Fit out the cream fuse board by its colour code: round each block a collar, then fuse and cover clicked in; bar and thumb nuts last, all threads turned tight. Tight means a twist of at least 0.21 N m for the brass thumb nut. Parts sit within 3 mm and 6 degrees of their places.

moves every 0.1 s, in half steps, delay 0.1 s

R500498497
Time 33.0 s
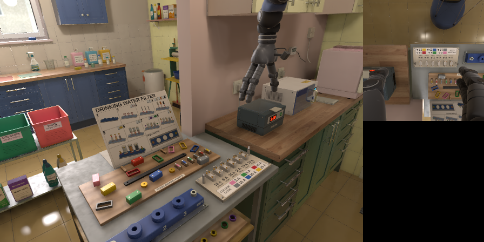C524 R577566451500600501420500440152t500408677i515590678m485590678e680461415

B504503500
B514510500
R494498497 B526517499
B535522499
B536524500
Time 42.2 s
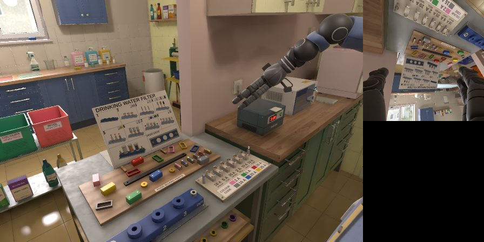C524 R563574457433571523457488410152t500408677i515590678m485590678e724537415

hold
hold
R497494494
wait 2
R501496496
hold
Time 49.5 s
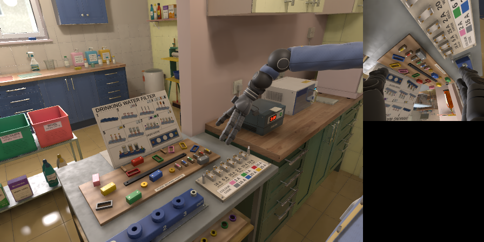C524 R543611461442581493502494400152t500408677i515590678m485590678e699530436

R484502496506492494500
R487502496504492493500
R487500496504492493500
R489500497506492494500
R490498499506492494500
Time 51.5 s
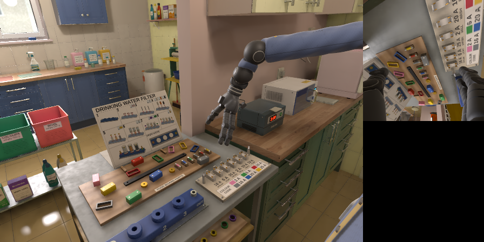C524 R537612465461592496526507404152t500408677i515590678m485590678e676514445

R501494504504496496500
R501494504504498496500
R501492504504498496500
R503494503504498496500
R503494503504498496500
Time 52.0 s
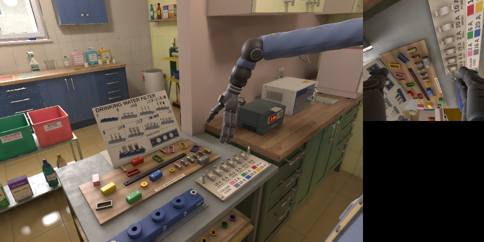C524 R538611467465594498529509405152t500408677i515590678m485590678e674512446

R503494503
R501494501503498497500
R503496500501498496500
R501496501
R501496501503500497500
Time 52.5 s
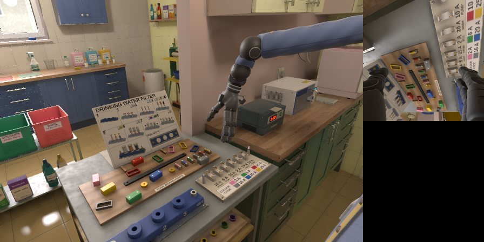C524 R539611468468595499531510405152t500408677i515590678m485590678e672510446

R503494500
R501494499501498499500
hold
hold
hold
R500496497
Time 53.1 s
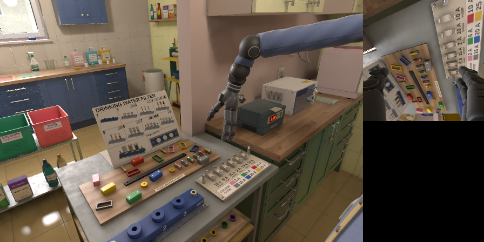C524 R539610469469595500532511406152t500408677i515590678m485590678e671509446

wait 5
R503498500
R507498501
R507498501
hold
hold
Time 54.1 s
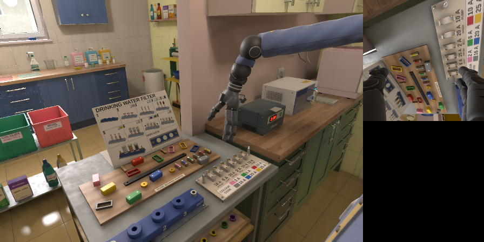C524 R540611470469595500532511406152t500408677i515590678m485590678e672509445

R520492488503502508500t500501500i500499500m500499500e548510482
R545488479507502518500t500510500i500490500m500490500e597522460
R562484473508502527500t500512500i500488500m500488500e628540442
R564482470508502530500t500511499i500489499m500489499e634556432
R557486472508502527500t500508499i500490499m500490499e625574434
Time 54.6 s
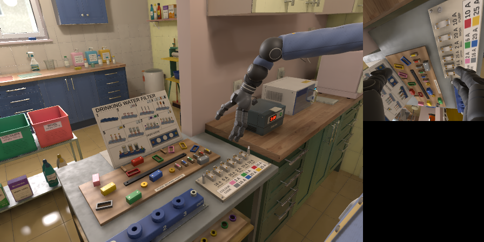C524 R550608466456590505528519406138t500419677i515579679m485579679e689513438

R546488475508502524500t500507500i500489500m500489500
R541490478506502523500t500506500i500488500m500488500
R543490478507502521500t500506500i500488500m500488500
R546488478507502521500t500507500i500488500m500488500
R545488477507502521500t500508500i500488500m500488500
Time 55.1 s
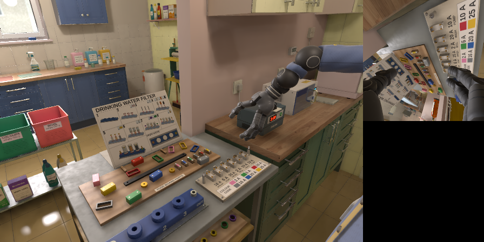C524 R563605461438577512521532407111t500429677i515563678m485563678e718537421

R543488478507502521500t500508500i500488500m500488500
R543490478507502518500t500509500i500488500m500488500e556628415
R543490481507502518500t500509500i500488500m500488500e549616411
R527492487506500511500t500510500i500495500m500495500e530576440
Rt500510500i500495500m500495500e511534474
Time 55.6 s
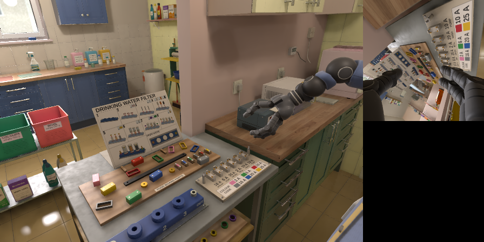C524 R575603456425564519512541410081t500442677i515545678m485545678e735569399

R496496499t500510500
R497500497500500500500t500501500i500499500m500499500
Rt500508499i500492499m500492499
Rt500503500i500499500m500499500
Rt500505500
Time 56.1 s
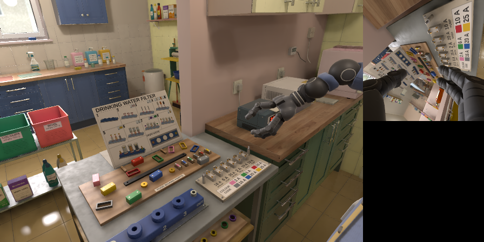C524 R575603456425563519512542410065t500453676i515540678m485540678e736573396

Rt500507500i500497500m500497500e499518496
Rt500502500i500501500m500501500e499526496
Rt500501500e494530497
R500496497e494532497
Re493532499
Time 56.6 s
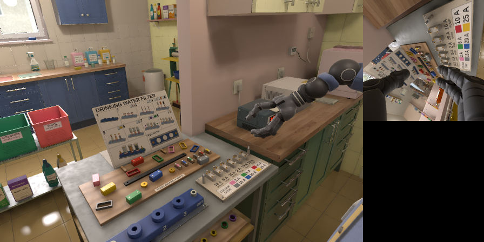C524 R575603456425563519512542410060t500457676i515540678m485540678e735576397

R499498496e493534499
Re490536499
Re490536499
Re490538499
Re487542499
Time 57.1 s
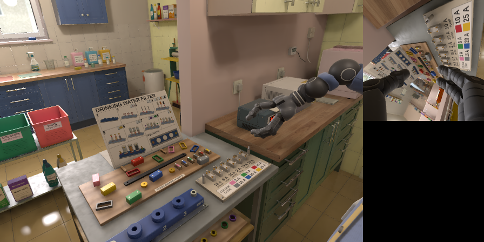C524 R575603456425563519512542410061t500457677i515541678m485541678e733584398

R497496497e486542500
Re486540500
Re486542500
Re483544500
Re479548502
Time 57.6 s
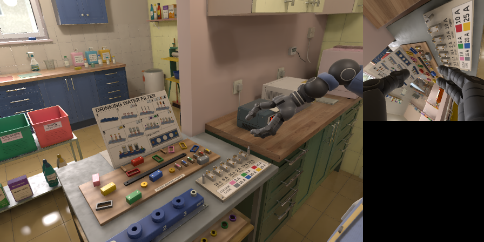C524 R575603456425563519512542410061t500457677i515541678m485541678e729593399

Re479546502
Re480542500
hold
hold
R499498496
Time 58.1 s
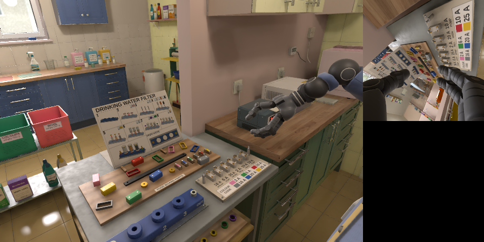C524 R575603456425563519512542410061t500457677i515541678m485541678e724601400

hold
hold
R486498500500500503500
R472500503502500507500
R453502508502502513500
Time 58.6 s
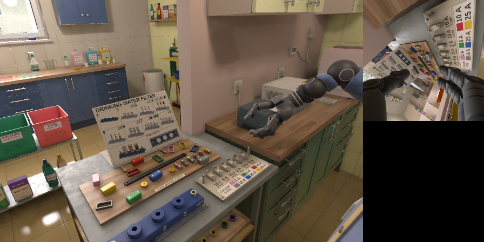C524 R573603456424562519511542410061t500457677i515541678m485541678e724601401

R438506510502504516500
R432508510503504517500
R429506510503502517500
R428504511503502517500
R425504514502504513500
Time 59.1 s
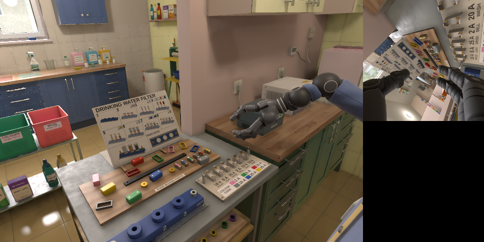C524 R556605460417551522504544410061t500457677i515541678m485541678e718608404

R432504513e465510533
R442500511500500500500e478472543
R451498511500500497500e474472544
R456496511498500493500
R461498509497500492500
